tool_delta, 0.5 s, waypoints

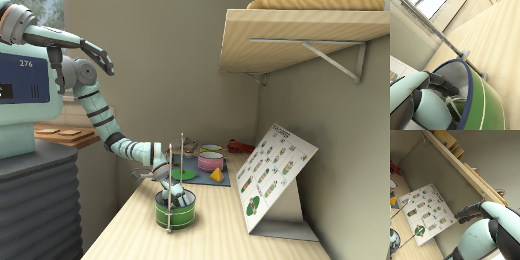R -222 -8 450, 38 91 19, 81 -42 40, 81, tips 13 -10 103, 20 89 104, 5 90 105. L -43 380 608, 10 99 -9, -82 13 56, 55, tips 13 -6 105, 20 -74 105, 5 -73 105. Base. Camera 1259, 1 19 98, 100 -4 0

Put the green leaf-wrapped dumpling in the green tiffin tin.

R500500500500500500500t500500500i500500500m500500500 L500501499506500500512t500510499i500498500m500498500 B500500500
